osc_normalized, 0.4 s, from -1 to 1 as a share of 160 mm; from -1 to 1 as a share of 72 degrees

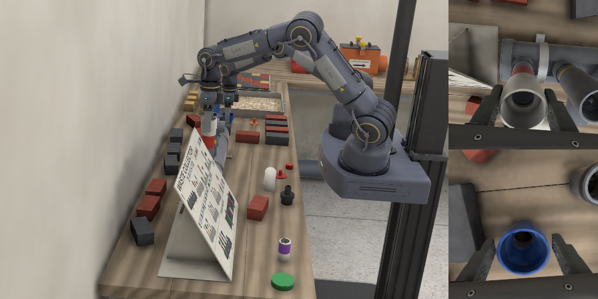R 533 -579 47, 0 0 -100, 0 -100 0, 71. L 561 82 246, 0 0 -100, 0 -100 0, 51. Base. Camera 415 1753 859, 5 -92 -38, -100 -7 5

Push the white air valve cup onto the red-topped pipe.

[-0.004, 0.000, 0.002, 0.000, -0.002, 0.000, -0.29, -0.006, 0.003, -0.135, 0.000, 0.000, 0.000, 0.24, 0.000, 0.000, 0.000]
